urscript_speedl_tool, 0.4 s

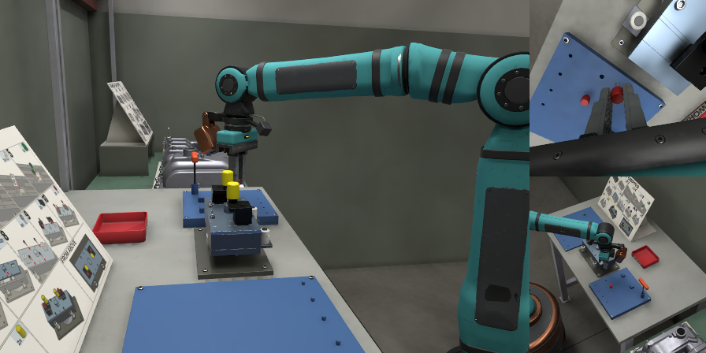R -59 244 978, 0 100 -1, -49 -1 -87, 16. Camera 1241, 1 23 97, 100 -3 0

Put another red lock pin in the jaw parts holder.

speedl(in_tool([-0.006, -0.052, 0.066, 0.00, 0.00, 0.00]), a=5)
rq_move(255)
